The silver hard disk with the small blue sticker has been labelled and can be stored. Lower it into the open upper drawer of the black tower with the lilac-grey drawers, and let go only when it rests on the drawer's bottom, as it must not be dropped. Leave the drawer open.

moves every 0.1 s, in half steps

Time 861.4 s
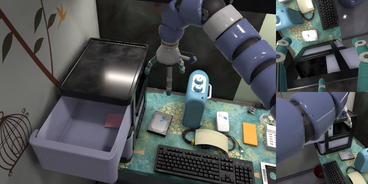C544 R527660434500600500416500445142t500418647i571541647m429541647e572598387

R500498496t500501500i499500500m501500500
R504510496502502500500t500505500i496498500m504498500
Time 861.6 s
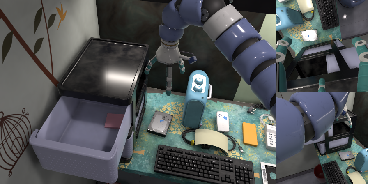C544 R527660434500600500416500445142t500419647i570541647m430541647e572598387

R510530497504504500500e520532507
R518556499508506500500t500504500i496498500m504498500e534552504
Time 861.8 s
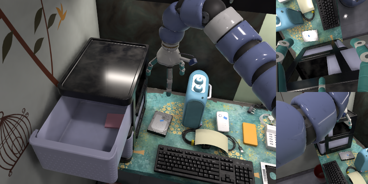C544 R528663434500600501416501446138t500423647i567539647m433539647e573599387

R524578503510510501500t500503501i495497502m505497502e544566502
R527594511512516501500t500502500i499499500m501499500e540576496
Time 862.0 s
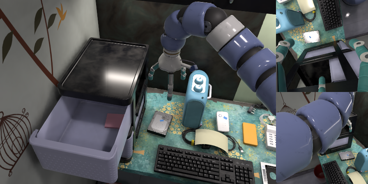C544 R529668435501600503415502448135t500424647i565538647m435538647e577605388

R521602519510522501500t500511502i485491503m516491503e522578493
R514598533508530502500t500500499i501500499m499500499e492564492
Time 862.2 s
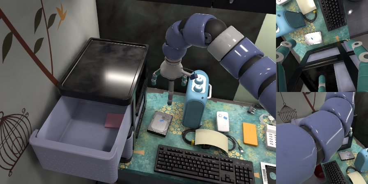C544 R532680437501600507411504455120t500430648i558533649m442533649e579611387

R502580546506536504500t500508501i489494501m511494501e466538494
R491558555506540504500t500495499i507504498m492504498
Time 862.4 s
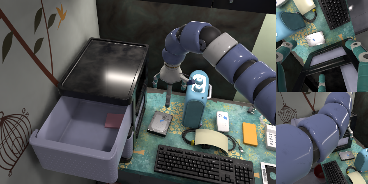C544 R532687441500600507407503465117t500431648i556533649m444533649e577616387

R489542557506542504500m493504498
R487528553506538504500i508505498
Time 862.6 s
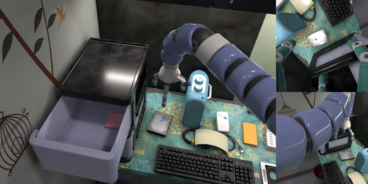C544 R531691447500600508403502476130t500427647i563536648m437536648e571616387

R491514547506534504500
R494504534506524504500
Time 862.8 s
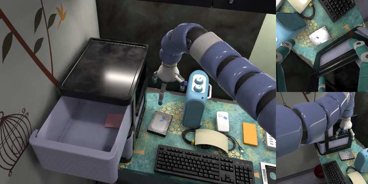C544 R530692451500600509401501486133t500426647i564537647m435537647e565614387

R497498518
hold
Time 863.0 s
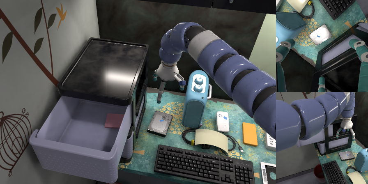C544 R530692453500599510401501489134t500425647i564537647m435537647e563613388

R500498500
hold
hold
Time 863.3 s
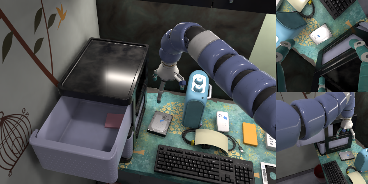C544 R530692453500599511401501489134t500425647i564537647m435537647e563613388

R500498496
R500498496
R500502496
R500512496e492510500
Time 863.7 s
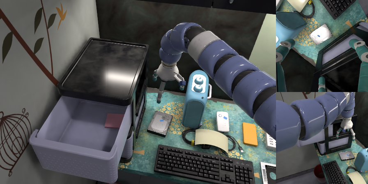C544 R530692453500599511401501489134t500425647i564537647m435537647e563613388

R500524496e492522500
R500536496e494536500
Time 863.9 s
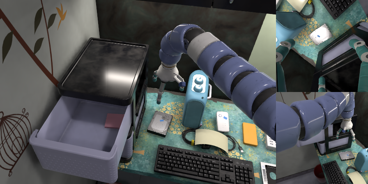C544 R530694453500599511401501489134t500425647i564537647m435537647e563614388

R500546498e496548502
R500556498e496556502
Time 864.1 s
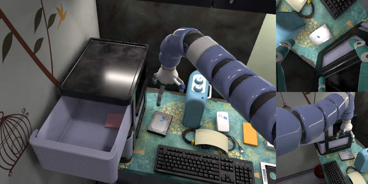C544 R530698453500599511401501489134t500425647i564537647m435537647e563618388

R500566496e494562502
R500562496e496560500
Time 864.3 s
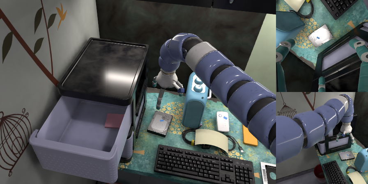C544 R530703453500599511401501489134t500425647i564537647m435537647e563623388

R500560496e496558500
R500554496e496556502
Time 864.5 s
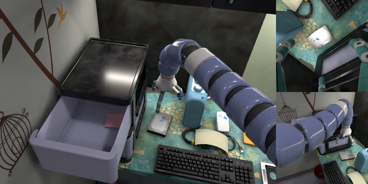C544 R530709453500599511401501490134t500425647i564537647m435537647e562628388

R500554496e496556502
R500552496e498556502
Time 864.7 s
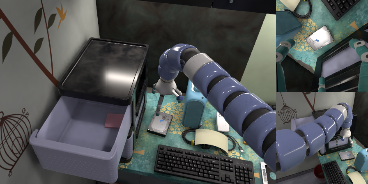C544 R530714453500599511401501489134t500425647i564537647m435537647e562633388

R500554496e498556502
R500548496e498552502
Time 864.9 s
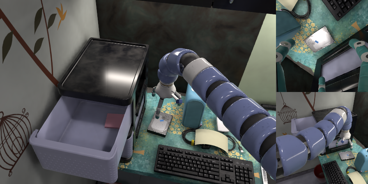C544 R530717453500599511401501489134t500425647i564537647m435537647e562638388

R500548498e496550502
R500550498e496552502
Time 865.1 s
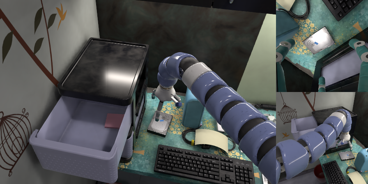C544 R530723453500599511401501489134t500425647i564537647m435537647e563642388

R500550498e496554502
R500554496e496556500
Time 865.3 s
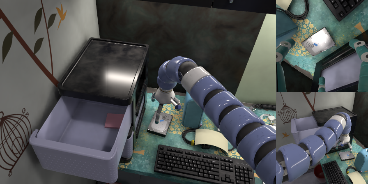C544 R530727453500599511401501489134t500425647i564537647m435537647e562647388

R500552496e498556500
R500556496e496558500
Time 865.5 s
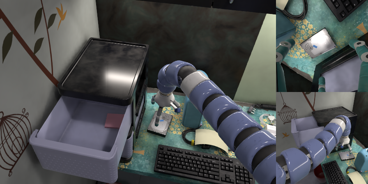C544 R530732453500599511401501489134t500425647i564537647m435537647e562652388

R500554498e498558502
R500556498e496558502
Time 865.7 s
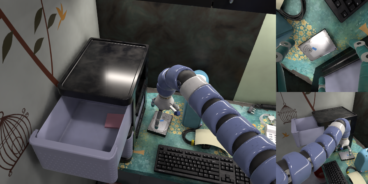C544 R530737453500599511401501489134t500425647i564537647m435537647e562657388

R500556498e496558502
R500558496e496560502
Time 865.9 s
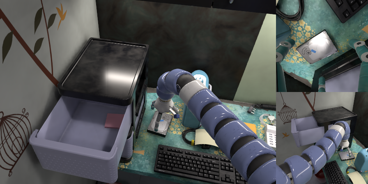C544 R530742453500599511401501489134t500425647i564537647m435537647e562662388

R500554496e498558502
R500544496e498552502
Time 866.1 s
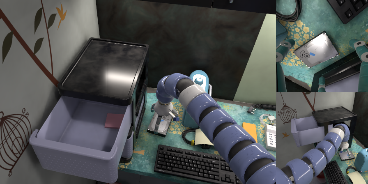C544 R530747453500599511401501489134t500425647i564537647m435537647e562667388

R500532498e498542502
R500520498e500528502
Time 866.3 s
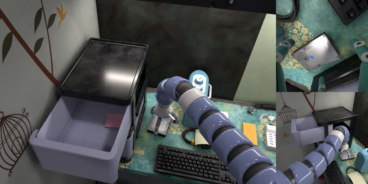C544 R530750453500599511401501489134t500425647i564537647m435537647e563671388

R500510498
hold
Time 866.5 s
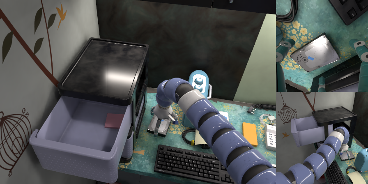C544 R530752453500599511401501489134t500425647i564537647m435537647e563672388

hold
hold
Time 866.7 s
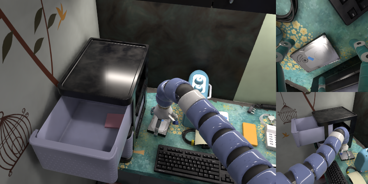C544 R530752453500599511401501489134t500425647i564537647m435537647e563672388

R499502512496498498500e479492521
R497506524490496499500e466482544
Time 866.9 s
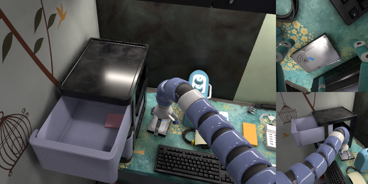C544 R530752454500600509401501489134t500425647i565537647m435537647e562672388

R494512532488494499500e461478558
R492516532488492501500e467472562
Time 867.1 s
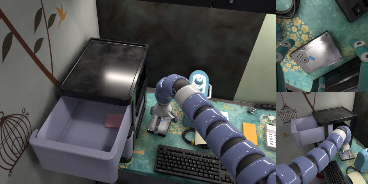C544 R530754456501600505401501487134t500425647i565538647m435537647e559670393

R494522528490492501500e471470562
R497528524490494501500e479464561
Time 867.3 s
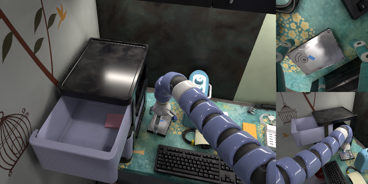C544 R529757459500600502401501485134t500425647i565538647m435537647e556668398

R497532516
R498540508498498500500
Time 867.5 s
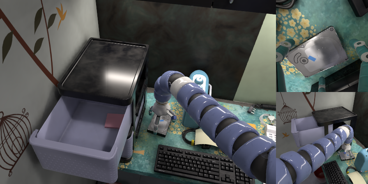C544 R529760461500600500401500484134t500425647i565538647m435537647e555665403

R498540500
R500536498
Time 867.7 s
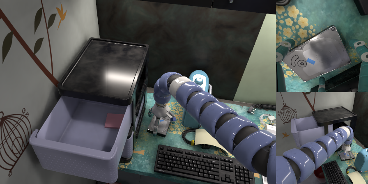C544 R529763461500600500401500484134t500425647i565538647m435537647e554665405

R502522496
R500510496
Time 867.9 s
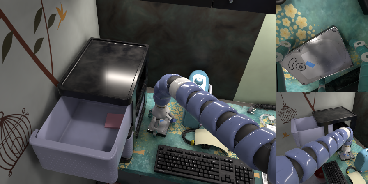C544 R529765461500600500401500484134t500425647i565538647m435537647e554665406

hold
Rt500507500i494497500m506497500
